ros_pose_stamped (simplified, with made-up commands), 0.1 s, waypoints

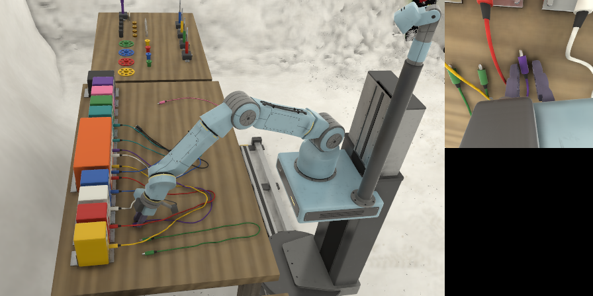R 745 201 19, 41 12 -91, 29 -96 0, 21. Base. Camera 719 1216 1138, -18 -77 -62, -98 17 7
pose: {position: {x: 0.7450, y: 0.2008, z: 0.0185}, orientation: {x: -0.966, y: -0.142, z: -0.215, w: 0.031}}
gripper: {position: 0.0208}
base: {forward: 0.0000, left: 0.0000, turn_left: 0.000}

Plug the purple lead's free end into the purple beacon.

pose: {position: {x: 0.7460, y: 0.2006, z: 0.0145}, orientation: {x: -0.966, y: -0.145, z: -0.213, w: 0.032}}
base: {forward: 0.0000, left: -0.0005, turn_left: 0.000}
